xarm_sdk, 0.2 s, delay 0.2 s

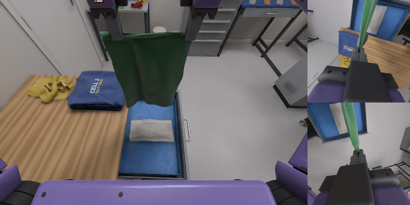R 477 -104 1300, 21 0 -98, 98 -1 21, 6. L 477 102 1301, 21 -1 -98, -98 -1 -21, 5. Base. Head 0 56. Camera 122 0 1482, 56 0 -83, 0 -100 0
right.set_servo_cartesian([476.5, -103.9, 1300.5, 168.1, 0.0, 89.5])
right.set_gripper_position(55)
left.set_servo_cartesian([476.6, 101.5, 1300.8, -168.1, -0.5, -89.8])
left.set_gripper_position(46)
base.move(0.0, 0.0, 0.0)
head.move(0.0, 55.9)

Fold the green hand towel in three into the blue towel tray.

right.set_servo_cartesian([476.3, -103.8, 1300.7, 168.1, 0.0, 89.4])
right.set_gripper_position(57)
left.set_servo_cartesian([476.5, 101.3, 1300.7, -168.1, -0.6, -89.8])
left.set_gripper_position(0)
base.move(0.1, 0.0, 0.0)
